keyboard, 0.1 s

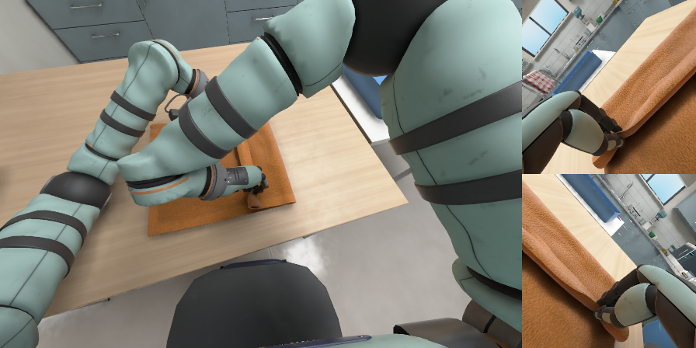R -6 366 146, 17 98 4, 96 -17 23, 0, tips 13 30 105, 18 42 105, 4 42 105. L -58 366 342, 17 98 4, -96 17 -23, 0, tips 13 -29 105, 18 -40 105, 3 -40 105. Base. Head -6 46. Camera 394, 3 90 44, 100 -3 0

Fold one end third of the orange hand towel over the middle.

-
